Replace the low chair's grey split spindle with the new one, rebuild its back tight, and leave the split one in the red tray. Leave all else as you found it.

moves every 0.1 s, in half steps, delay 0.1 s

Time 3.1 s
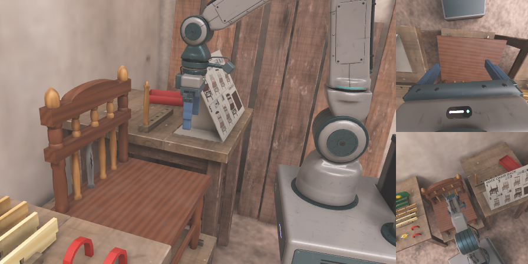C522 R500577457501600499483500401110e573474436

hold
R500496500
R500488500e500488500
R500476500e500474500
R500464500e500462500
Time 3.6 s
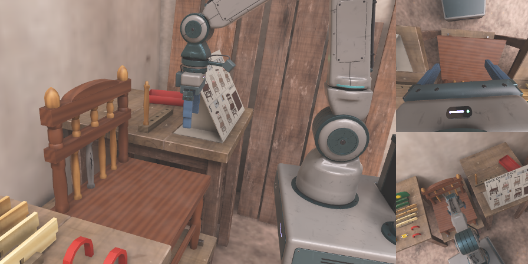C522 R500575457501600499483500401110e573473436

R500454500e502458499
R500448500e504456498
R500450500e504458498
R500456500e502460499
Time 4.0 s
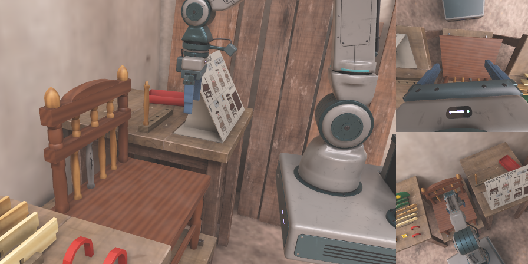C522 R500566457501600499483500401110e574464436

R500462500e498460501
R500462500e498458501
R500460500e498458501
R500458500e500458500
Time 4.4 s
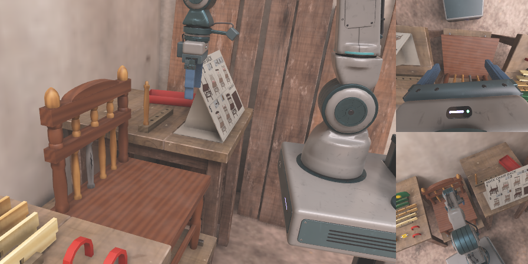C522 R500557457501600499483500401110e574455436

R500458500e500458500
R500458500e500458500
R500458500e500458500
R501458502e500458500
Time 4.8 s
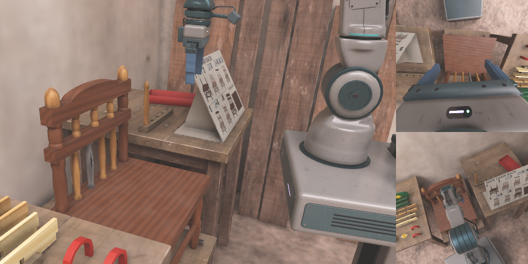C522 R500546457501600499483500401110e574446436

R501458502e500458500
R500458500e500458500
R499462498e498458501
R500470500e495460503
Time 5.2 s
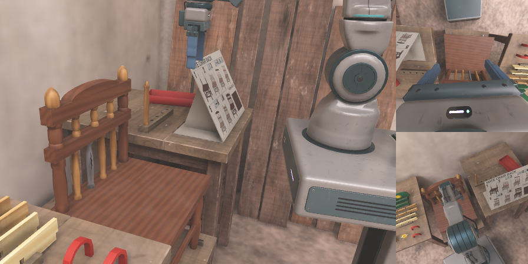C522 R500538457501600499483500401110e574437436

R501482502e494470501
R500492500
hold
hold
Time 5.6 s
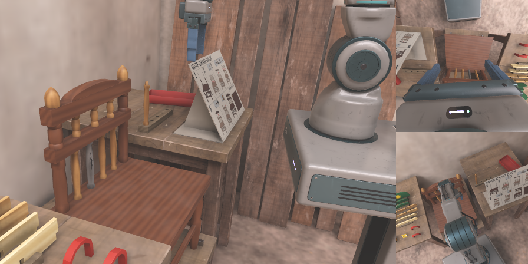C522 R500534457501600499483500401110e573431436

hold
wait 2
R500500500500502500500
R499500498500506500500
R498500496500512500500
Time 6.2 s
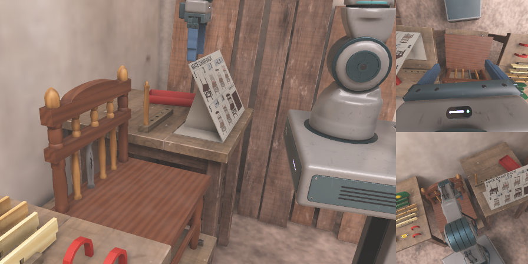C522 R500534457501600499483500401110e573431436

R497500495500520500500
R497500493500526500500
R496500491500532500500
R495500489500536500500
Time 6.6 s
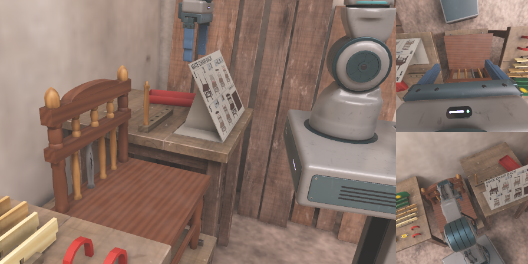C522 R500534456501600500472500404110e573431436

R495500489500542500500
R494500487500546500500
R493500486498550501500
R492500484498554501500
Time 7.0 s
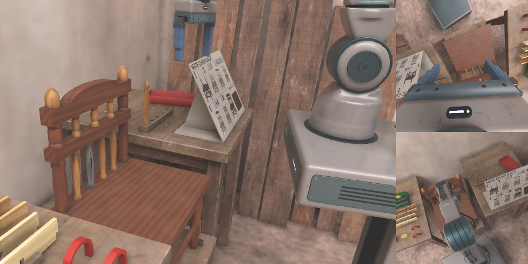C522 R498534454501600500446500416110e572431435

R492500484500558500500
R494500483500562500500e494502487
R494500483500564500500
R492500479500566500500
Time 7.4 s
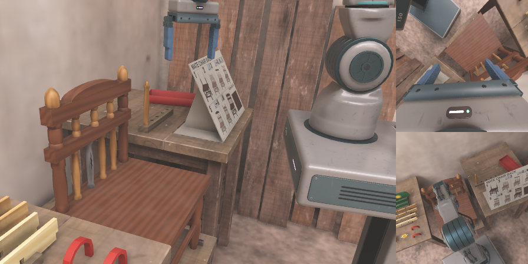C522 R497534450501600499413500451110e571431434

R493500481500566500500
R493500481500566500500
R493500481500566500500
R493500481500566500500
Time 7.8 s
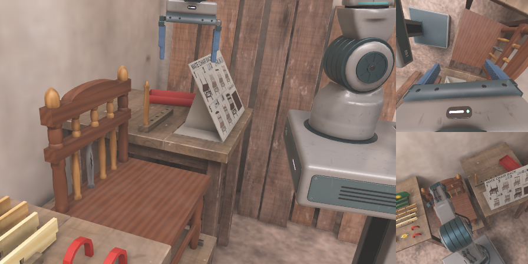C522 R495534446501600500400501498110e570431433

R493498481498564501500e496500486
R495498480498562501500
R495498480500558500500
R495500485500556500500
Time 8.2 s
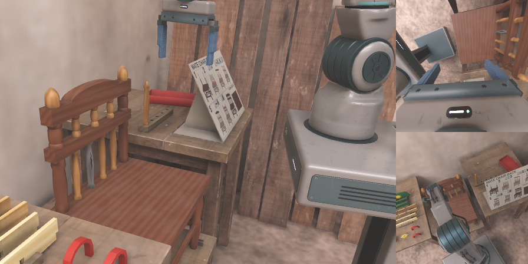C522 R494534441501600499411501545110e569431430

R495500485500552500500
R496498486500548500500
R496498486501544502500
R497500488501538502500e501502488
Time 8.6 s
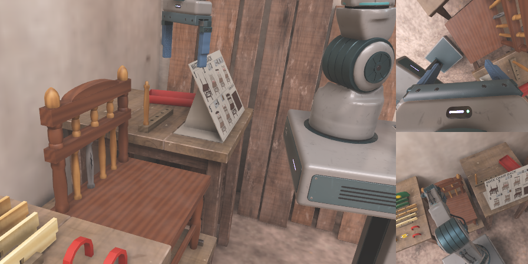C522 R493534438501600499432501573110e569432429

R499500489500532500500
R499498489500526500500
R498498496500520500500
R499500498500514500500
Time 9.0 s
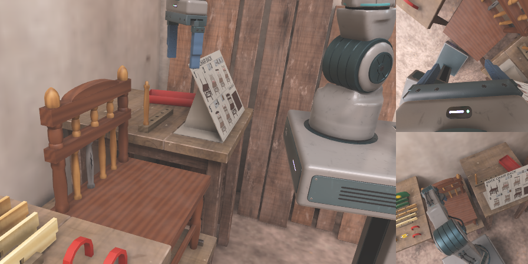C522 R492534436500600500456500590110e569432428

hold
R499500498500502500500
hold
hold
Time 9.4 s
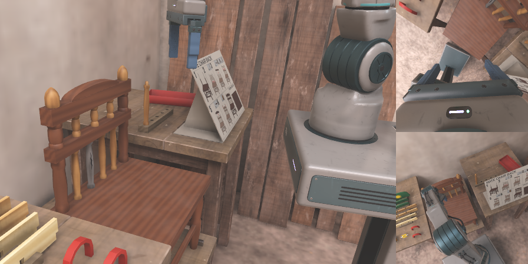C522 R492534435500600500462500593110e569432428

hold
B499500498
B495500491
B488500480
B482501468
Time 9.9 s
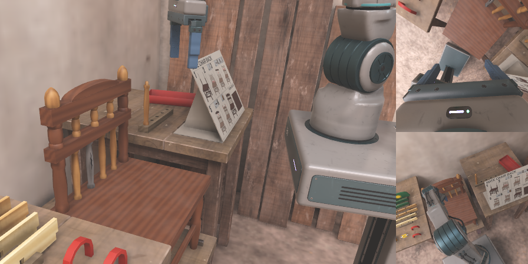C522 R493534437500600500464500593110e569432428

B477501458
R501500502 B472501450
R501500502 B467502444
B463502436
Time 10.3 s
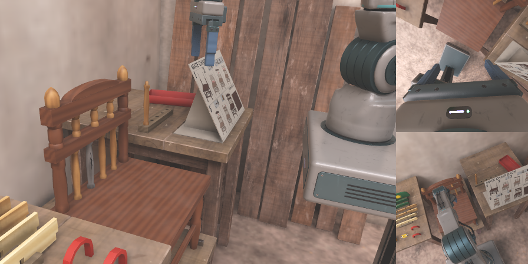C522 R504534447500600500474500597110e579432429

B459503430
B456503426
B455503423
B454503421
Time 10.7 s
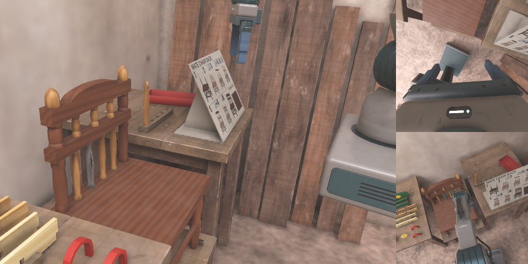C522 R530534464500600500497500600110e596432430

R500500500 B454504419
B454504420
B455503424
B457503429
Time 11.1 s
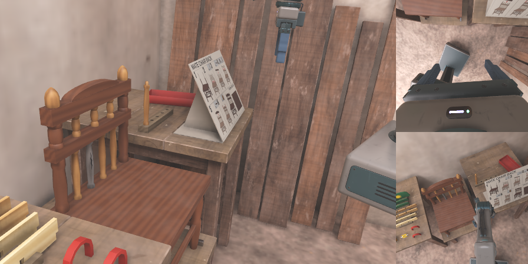C522 R560534475500600500522500598110e616432426

B460503432
B464503438
B468502447
B473502455
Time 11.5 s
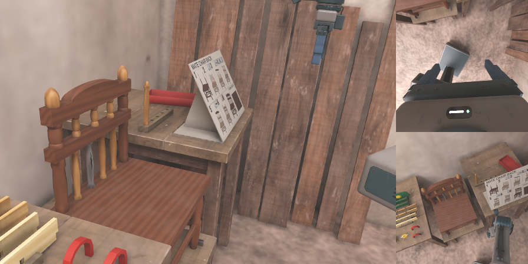C522 R586534478500600500541500591110e632432418

R498500499 B478501464
B484501473
B490501483
R496500499 B496501491
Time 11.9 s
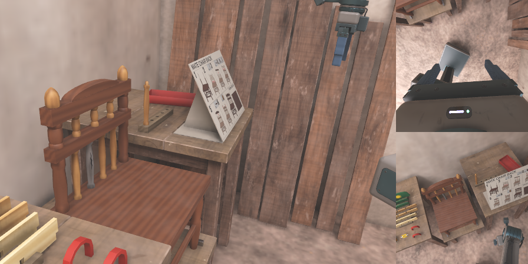C522 R600534477500600500550500587110e640432413

B504501497
B515501499
B527501498
B538500495
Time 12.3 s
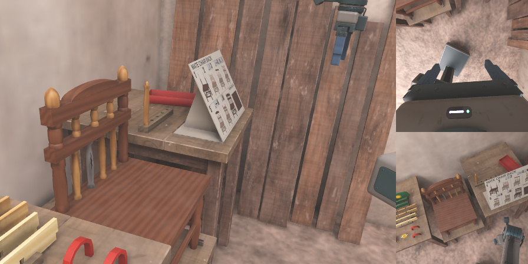C522 R597533480500600500550500587110e639432414

R499502504 B548500493
B555500495
B561500497
B565500497
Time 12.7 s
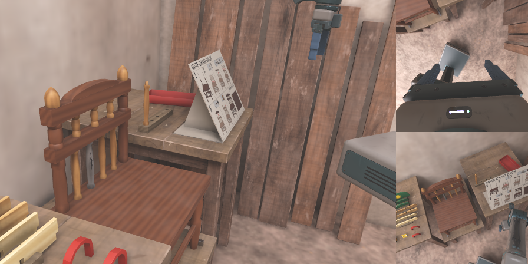C522 R588534499500600500550500587110e630432431

B566500497
B565499497
B563499497
B558499499
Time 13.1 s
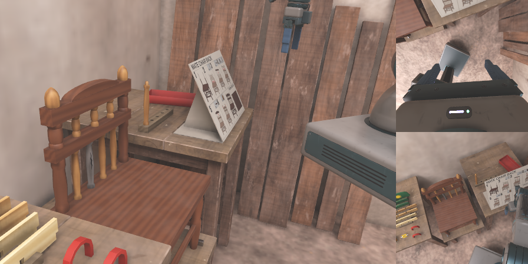C522 R576534522500600500550500586110e617432456

B551499500
B542499501
B533500501
B522500502
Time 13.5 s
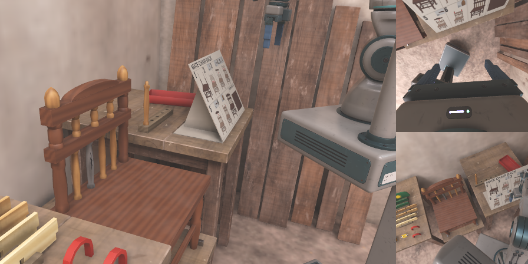C522 R565534544500600500551500586110e606432476

B510500501
B503500505
B504500515
B508500528
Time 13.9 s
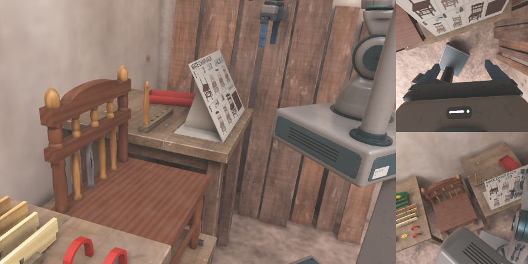C522 R563534547500600500550500587110e604432482

B513500539
R498500500 B517500548
B520501557
B522501565
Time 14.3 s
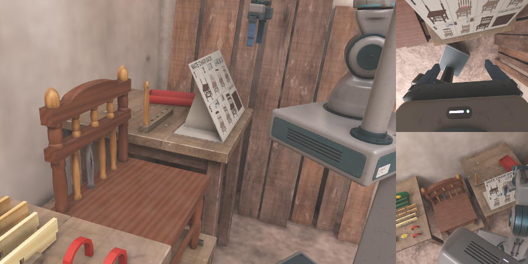C522 R549534544500600500539500592110e598432484

B524501570
B526501574
B527502578
R498500499 B528502580
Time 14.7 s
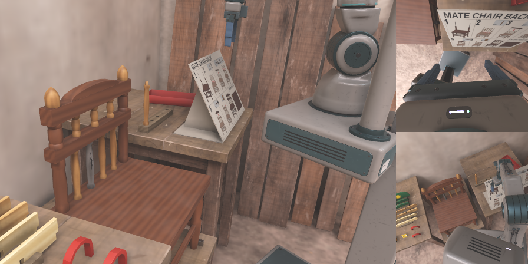C522 R526534534500600500519500598110e588432486

R499500497 B527502578
B526502575
B525502572
B523501565
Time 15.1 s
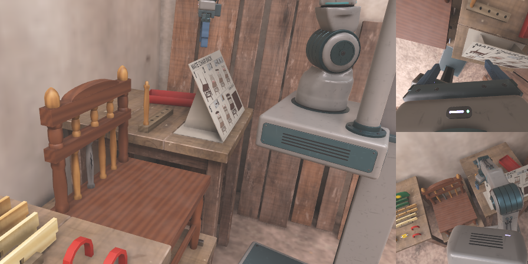C522 R504534518500600500495500600110e575432486

B521501557
R501500502 B518501549
B514501541
B510500529
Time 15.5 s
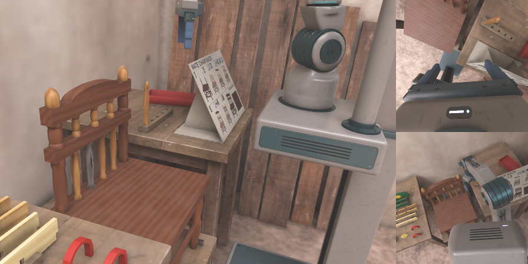C522 R490534504500600500479500598110e565432484

B506500517
R502500503
hold
hold
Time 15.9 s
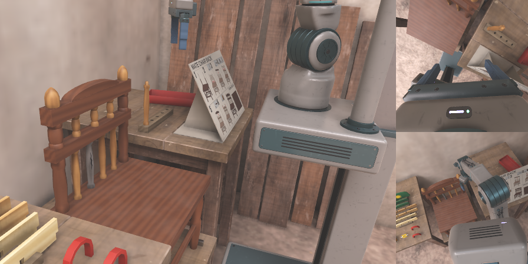C522 R487534500500600500474500597110e562432483

hold
R496502500500502500489
R469508501500510500500
R436518503500520500479
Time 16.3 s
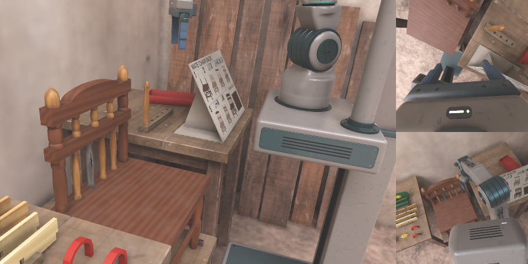C522 R486534500500600500476500597099e562432483

R398530504500532500500
R375536505500540500481
R370538505500540500500
R380536506499538503493
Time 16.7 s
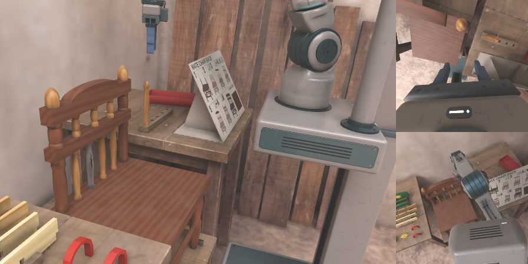C522 R464541501501600500500500600059e541439478

R410526504499530503500
R442516502499520503500
R472506501e475522490
hold
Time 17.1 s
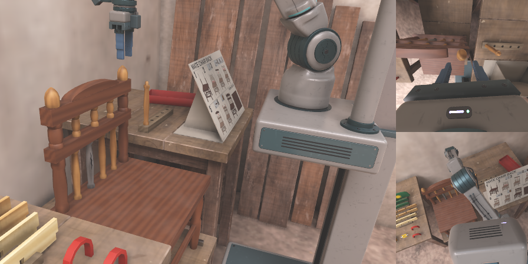C522 R447546502500600500519500598052e523451475

R500500500500500500500
hold
hold
R498532501500500500496
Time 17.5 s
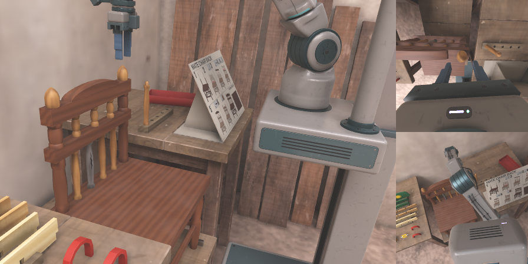C522 R446546502500600500520500598052e522452474

R498566501500500500492e470526483
R497578502e466532481
R496564500500492500482
R499536503500450500500
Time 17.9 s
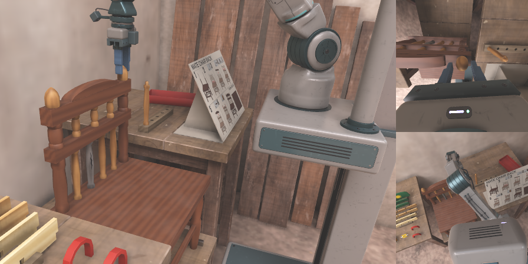C522 R445559502501600500519500598032e517456472

R500522500500406500500
R500514500500384500500
R500508500500380500500
R500508500502380499500
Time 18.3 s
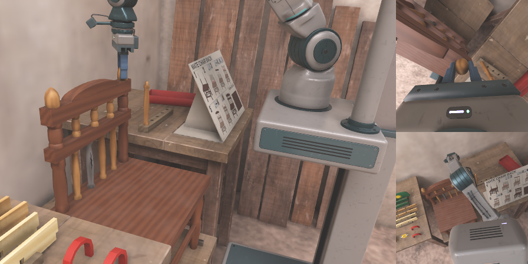C522 R445561502500600500453500588030e516456477

R500508500502378499500
R500508500499378498500
R500508500499378498500
R500508500502380499500
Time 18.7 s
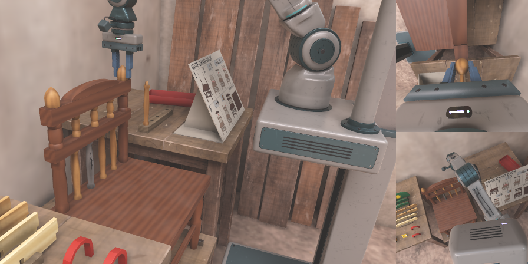C522 R445561502500600499402500519030e517455484

R500508500502380499500
R500506500499378498500
R501506502499378498500
R501506502500380500500
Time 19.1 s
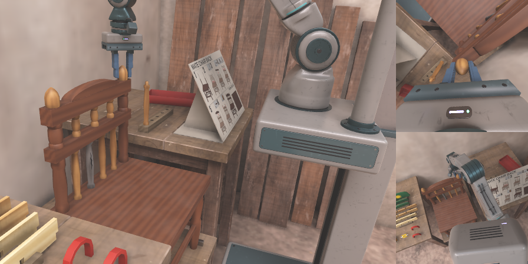C522 R445561502500600499424500435030e518454492

R501506502502380499500
R501506502502378499500
R501506502500378500500
R501506502500378500500
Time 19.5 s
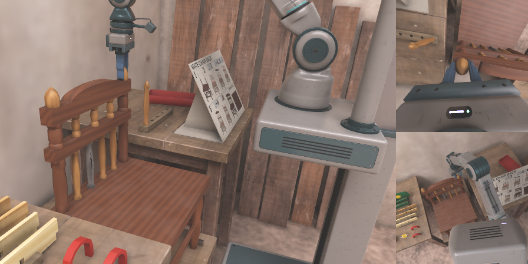C522 R445561502500600500504500400030e519454499

R501506502502380499500
R501506502502380499500
R501506502502378499500
R501506502502378499500e500516545
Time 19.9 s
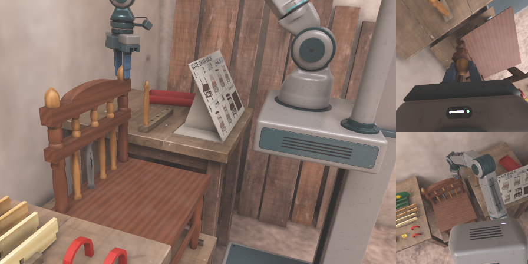C522 R445561502500600499573500432030e520456507

R501506502502380499500
R501506502500380500500
R501506502500378500500
R501506502502378499500
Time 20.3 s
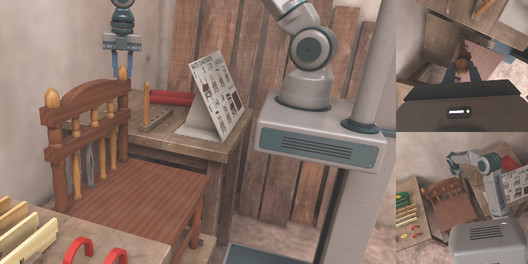C522 R445561502500600500597500525030e521458516

R499506503502396499508
R499506503500478500500
R501506502500568500514
R500504500500612500500
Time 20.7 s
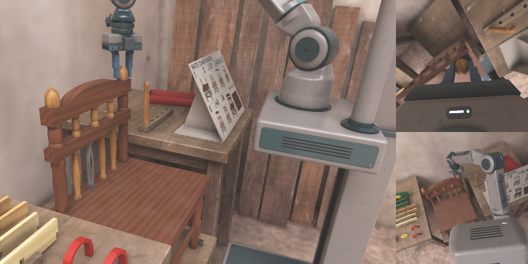C522 R445561502500600500574500567031e521461521

R499498498500618500500
R501496502500618500500
R498498501500620500500
R500500500500620500500
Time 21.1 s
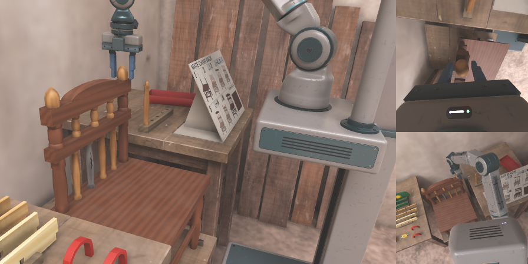C522 R446561502501600500597499477044e520458513

R500500500500620500500
R500498500500618500500
R500498500500618500500
R500500500500620500500
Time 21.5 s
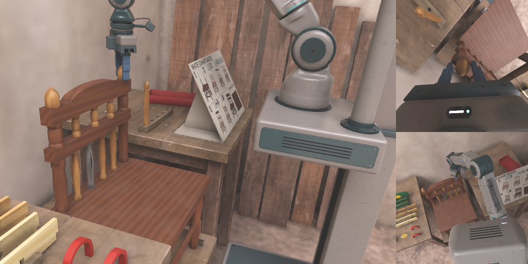C522 R445561502501600500543499410044e520456505

R500500500500620500500
R500500500500618500500
R500500500500618500500
R500500500500620500500
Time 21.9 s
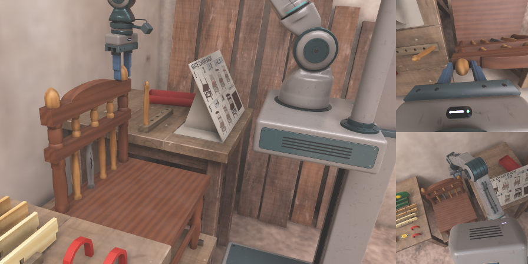C522 R445561502501600500456500410044e519455497

R500500500501620502500
R500500500500618500500
R500500500500618500500
R501502502500620500500e497502473
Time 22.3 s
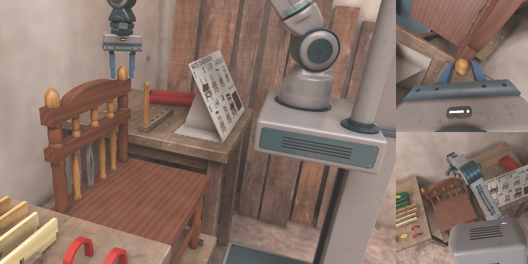C522 R445561502501600500402501478044e518455489

R502502499500620500500
R501500502500618500500
R500500500500618500500
R500500500501620502500
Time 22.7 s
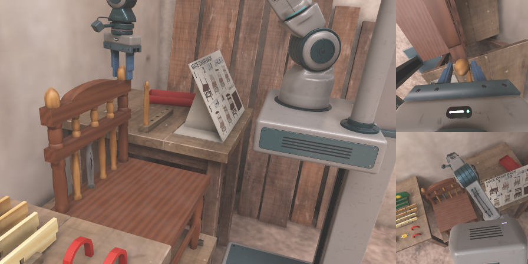C522 R445562502501600500416501553044e517456482

R500500500501620502500
R500500500500618500500
R500500500500610500500
R500498500500570500500
